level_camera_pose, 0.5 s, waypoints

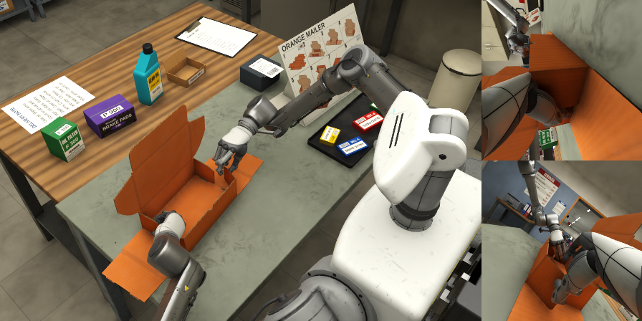R -53 1015 901, -35 80 -48, -47 -60 -65, 28, tips 15 20 122, 17 81 123, 7 47 81, -11 43 71. L -241 1060 725, -64 64 42, -54 0 -84, 0, tips 17 -42 133, 25 -55 136, 5 -55 134, -12 -54 131. Base. Camera 1087, 0 73 69, 100 1 0
R487754475465580452453440435028t500500500i500500500m500500500r500500500 L440765431436564542446500416000t500500500i500500500m500500500r500500500 B500500500

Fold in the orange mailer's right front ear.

R477754463465580451453440436026t500502501 L439769431435563542446500416000t506458476i493527485m500510494r501505498 B500500501
